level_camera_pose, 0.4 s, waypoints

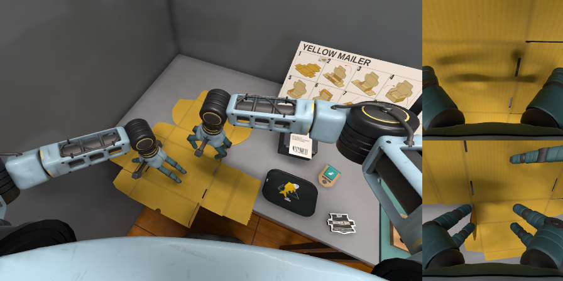R -9 569 310, -10 99 5, -90 -11 42, 64, tips 19 -40 124, 19 40 124, -19 40 124, -19 -40 124. L -189 653 271, 1 100 -1, -91 1 41, 112, tips 18 95 112, 19 -94 113, -19 -93 114, -19 93 114. Base. Head 6 59. Camera 1467, 0 86 51, 100 0 0
R498642327490599505410489542064t500500500i500500500m500500500r500500500 L453663318501600499409501541112t500500500i500500500m500500500r500500500 B500500500 E500500

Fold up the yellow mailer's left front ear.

R496643318500600501409500542063 L437647312512599493410514541112t500499500m500500499r500501499 E501500
